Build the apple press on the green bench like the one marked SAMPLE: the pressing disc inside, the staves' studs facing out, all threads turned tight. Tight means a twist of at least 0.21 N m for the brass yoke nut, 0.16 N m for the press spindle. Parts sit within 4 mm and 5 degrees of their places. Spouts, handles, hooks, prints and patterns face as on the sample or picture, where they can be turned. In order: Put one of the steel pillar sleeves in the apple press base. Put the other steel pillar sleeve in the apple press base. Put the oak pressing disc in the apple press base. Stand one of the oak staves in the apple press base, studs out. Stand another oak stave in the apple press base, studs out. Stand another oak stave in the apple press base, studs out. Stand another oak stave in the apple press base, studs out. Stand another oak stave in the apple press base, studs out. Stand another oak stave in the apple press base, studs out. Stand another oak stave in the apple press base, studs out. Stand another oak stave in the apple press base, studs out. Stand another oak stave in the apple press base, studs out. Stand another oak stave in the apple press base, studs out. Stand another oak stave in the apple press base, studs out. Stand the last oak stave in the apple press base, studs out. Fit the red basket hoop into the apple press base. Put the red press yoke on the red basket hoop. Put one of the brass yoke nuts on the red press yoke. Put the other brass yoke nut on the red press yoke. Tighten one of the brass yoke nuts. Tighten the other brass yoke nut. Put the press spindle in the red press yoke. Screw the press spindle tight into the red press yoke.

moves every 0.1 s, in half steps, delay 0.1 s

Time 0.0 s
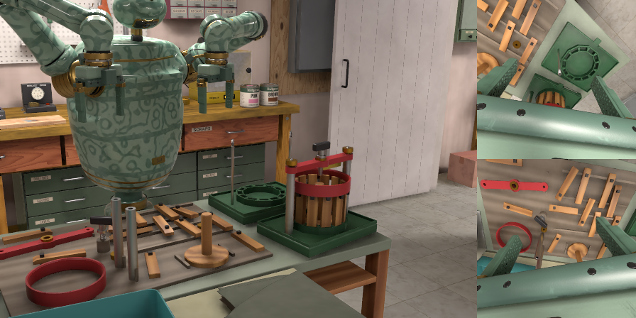C515 R414562573501600500559499581110e348483590 L484564619500600500559500581110e512507686

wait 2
R502498496499500499500
R503498489496500496500
R508498482493500493500
R509496475490500490500 L499498501
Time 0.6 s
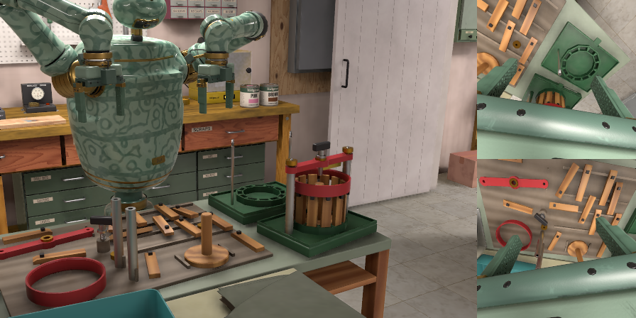C515 R415562570504600497559500581110e347483590 L484565619500600500559500581110e512507686

R511494468486502485500
R514492459483502483500
R517488454481500480500
R521484447478500480500
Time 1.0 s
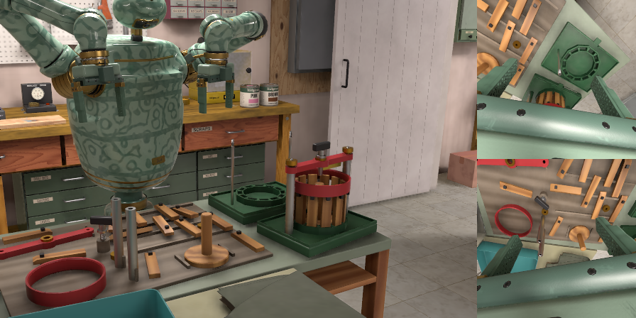C515 R419560561517597485560502580110e343487589 L484564619500600500559500581110e512507686

R524480441477500475500
R526474437474500472500
R527468436471498470500
R529462434468496467500
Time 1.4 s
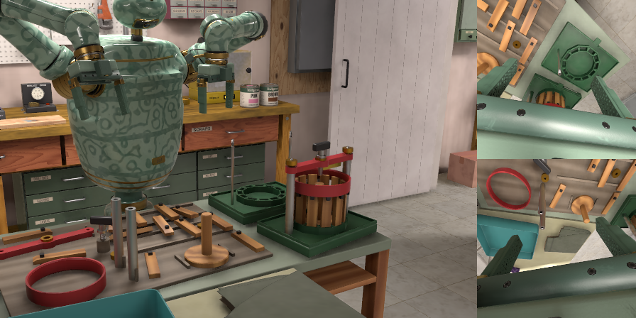C515 R423556550533589470560505580110e337492587 L484564619500600500559500581110e512507686

R531456434467494465500
R534448434466492464500
R534440437464490462500e472542488
R535434444463488461500e475542488
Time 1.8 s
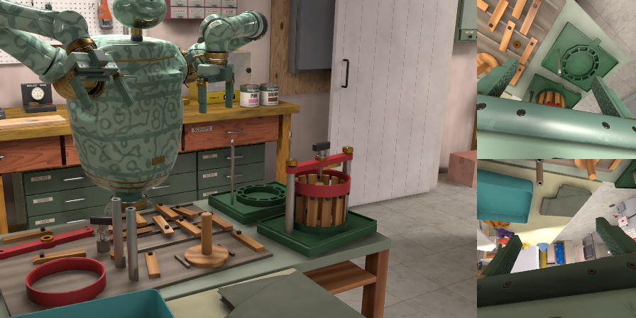C515 R430545536556569454557508582110e331501584 L484564619500600500559500581110e512507686

R537426454461486459500e475546485
R536420463460482458500e478552482
R536418474462478457500e482554481
R537416490462474457500e485556478
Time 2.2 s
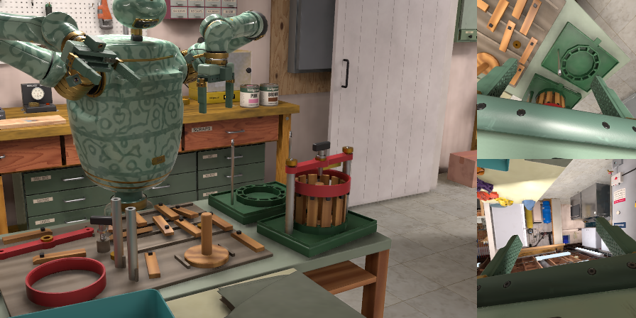C515 R439527528580530449549516586110e327510581 L484564619500600500559500581110e512507686

R535416505463470458500e491556476
R533420524464466459500e494558473
R530430540467460462500e499556473
R527442554467454468500
